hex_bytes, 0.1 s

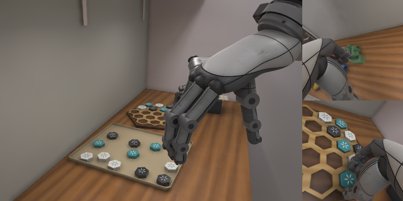R 164 476 1102, 0 100 0, -37 0 93, 44, tips 14 21 134, 26 80 135, 7 82 135, -11 45 64. L 92 163 293, 0 100 0, 95 0 32, 104, tips 9 10 133, 25 -112 135, 6 -113 135, -11 -113 131. Base. Camera 514, 2 36 93, 100 -4 0

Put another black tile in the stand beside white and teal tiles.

7F97FE7FB80080080093D80080080080080080080080080080080180F800800800800800800000800800800800800800800800800800800800800800800
